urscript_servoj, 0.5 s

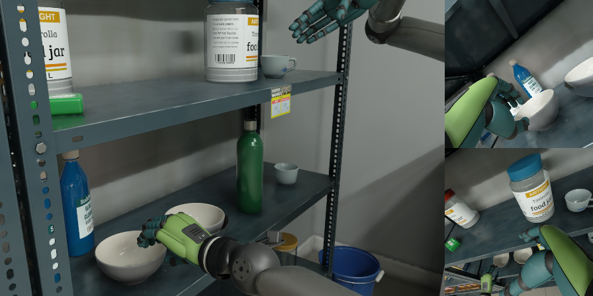R joints 102 28 -60 131 67 -93 148, 403 45 499, 22 81 -54, 91 -38 -19, 96, tips 15 -12 123, 21 106 124, 4 106 125, -13 107 122, -28 104 102. L joints -10 40 -1 107 -165 9 -156, 558 355 97, 73 -9 -68, -67 10 -74, 26, tips 15 -27 124, 21 -67 125, 4 -70 125, -12 -70 122, -27 -73 109. Camera 121 846 474, 51 -81 -27, -85 -53 0
servoj([1.7861, 0.4878, -1.0404, 2.2849, 1.1759, -1.6245, 2.5776]) # right
rq_move(0) # right
set_thumb([0.015, -0.012, 0.123]) # right
set_index([0.021, 0.106, 0.124]) # right
set_middle([0.004, 0.106, 0.125]) # right
set_ring([-0.013, 0.107, 0.122]) # right
set_little([-0.028, 0.104, 0.102]) # right
servoj([-0.1811, 0.7049, -0.0104, 1.8680, -2.8799, 0.1525, -2.7199]) # left
rq_move(185) # left
set_thumb([0.015, -0.027, 0.124]) # left
set_index([0.021, -0.067, 0.125]) # left
set_middle([0.004, -0.070, 0.125]) # left
set_ring([-0.012, -0.070, 0.122]) # left
set_little([-0.027, -0.073, 0.109]) # left

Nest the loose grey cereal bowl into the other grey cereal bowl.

servoj([1.7851, 0.4884, -1.0402, 2.2845, 1.1759, -1.6234, 2.5766]) # right
servoj([-0.1572, 0.6967, -0.0295, 1.8376, -2.8804, 0.1421, -2.7284]) # left
rq_move(173) # left
set_thumb([0.015, -0.024, 0.124]) # left
set_index([0.021, -0.070, 0.125]) # left
set_middle([0.004, -0.069, 0.125]) # left
